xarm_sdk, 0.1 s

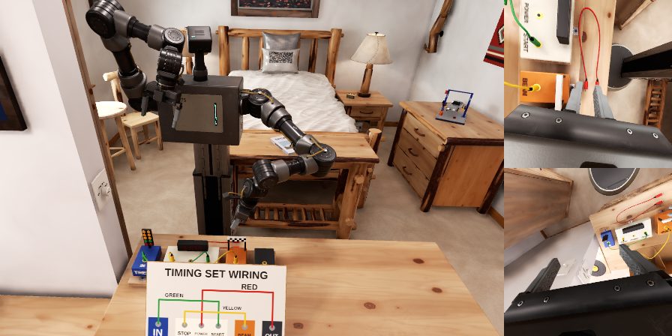R 331 -93 1380, 6 -29 -96, 13 95 -28, 110. L 417 192 980, -10 -39 -92, -99 7 7, 21. Base. Camera 1357 321 1796, -86 -6 -51, -8 100 2
right.set_servo_cartesian([331.4, -92.5, 1379.8, -163.9, 5.2, 173.9])
right.set_gripper_position(850)
left.set_servo_cartesian([416.8, 192.4, 979.7, 175.4, -23.0, -92.2])
left.set_gripper_position(164)
base.move(0.0, 0.0, 0.0)

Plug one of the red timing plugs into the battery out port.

right.set_servo_cartesian([331.8, -92.7, 1380.0, -163.9, 5.1, 173.9])
left.set_servo_cartesian([400.0, 188.8, 938.5, 177.4, -4.8, -89.7])
